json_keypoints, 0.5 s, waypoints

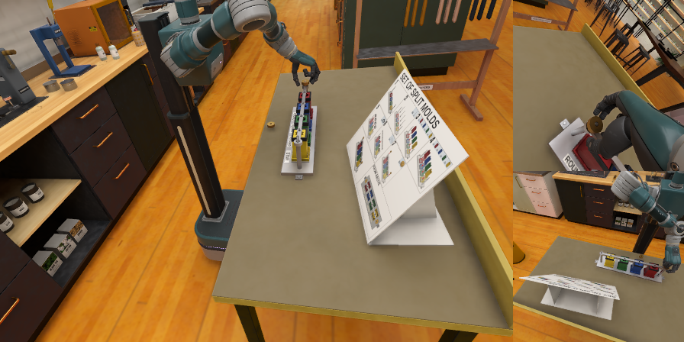R 445 73 988, 0 -1 -100, 91 41 -1, 41, tips 15 18 124, 24 75 125, 7 74 125, -10 40 65, -21 40 59. Base. Camera 592 -1074 1481, -27 73 -62, 96 23 -14
{"arm": {"points": [445.2, 73.5, 1108.4, 417.0, 60.0, 988.6, 472.7, 85.2, 988.2], "thumb": [14.7, 18.4, 124.4], "index": [23.7, 74.7, 125.2], "middle": [6.5, 74.4, 125.4], "ring": [-9.7, 40.3, 64.8], "little": [-21.3, 39.7, 58.5]}, "base": [0.0, 0.0, 0.000]}

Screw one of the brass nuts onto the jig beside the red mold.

{"arm": {"points": [446.3, 73.6, 1107.7, 432.6, 45.8, 987.8, 459.3, 100.5, 987.5], "thumb": [14.8, 18.5, 124.4], "middle": [6.6, 74.6, 125.4], "ring": [-9.8, 40.3, 65.7], "little": [-21.3, 38.7, 59.5]}}
